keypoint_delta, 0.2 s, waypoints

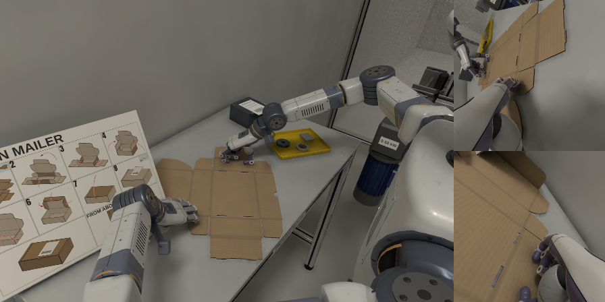R 79 676 884, -1 100 1, -100 -1 3, 28, tips 16 17 107, 16 77 108, 6 43 74, -10 41 66, -22 39 59. L -113 670 559, -25 95 20, -78 -7 -62, 96, tips 15 36 106, 21 -131 106, 4 -130 108, -13 -131 104, -31 -125 83. Base. Camera 675, 4 57 82, 100 -7 0

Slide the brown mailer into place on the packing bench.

R502510502507500498498501499t501496500i499500500m500500500r500500500l500500500 L504512503492493491491505490t499500500i508510507m500500500r500500501l500500501 B500500500
